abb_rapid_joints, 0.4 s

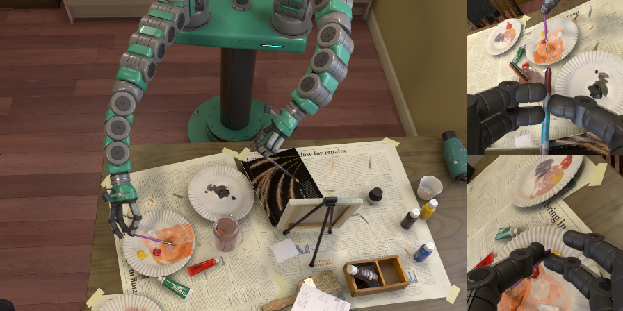R joints 0 27 8 7 60 10 47, 1042 -280 92, 82 25 -51, -4 -87 -48, 7, tips 0 -9 146, 12 25 147, -12 6 145. L joints -20 14 20 13 22 19 -23, 844 87 288, 48 -62 -63, -87 -21 -45, 1, tips 0 11 130, 12 -7 130, -12 -7 130. Camera 1603 33 1365, -56 -1 -83, -7 100 3
T_ROB_R: MoveAbsJ [-0.4,26.8,8.3,7.4,60.5,10.1,46.9], vmax, fine, tool0;
T_ROB_R: g_MoveTo 7.1;
T_ROB_R: Set_thumb [0.0,-9.0,146.0];
T_ROB_R: Set_index [11.5,24.9,146.8];
T_ROB_R: Set_middle [-11.5,5.5,144.9];
T_ROB_L: MoveAbsJ [-20.1,14.3,19.9,13.3,22.3,18.5,-22.6], vmax, fine, tool0;
T_ROB_L: g_MoveTo 0.7;
T_ROB_L: Set_thumb [0.0,10.7,129.6];
T_ROB_L: Set_index [11.5,-7.0,130.2];
T_ROB_L: Set_middle [-11.5,-7.1,130.5];

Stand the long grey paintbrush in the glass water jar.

T_ROB_R: MoveAbsJ [3.1,26.1,5.0,8.2,44.1,9.1,78.9], vmax, fine, tool0;
T_ROB_R: g_MoveTo 0.0;
T_ROB_R: Set_thumb [0.0,-6.9,144.6];
T_ROB_R: Set_index [11.5,25.4,146.8];
T_ROB_R: Set_middle [-11.5,1.8,143.7];
T_ROB_L: MoveAbsJ [-24.5,14.1,21.6,13.8,29.2,14.2,-15.4], vmax, fine, tool0;
T_ROB_L: g_MoveTo 0.0;
T_ROB_L: Set_thumb [0.0,6.5,126.9];
T_ROB_L: Set_index [11.5,-3.0,128.1];
T_ROB_L: Set_middle [-11.5,-3.8,129.0];
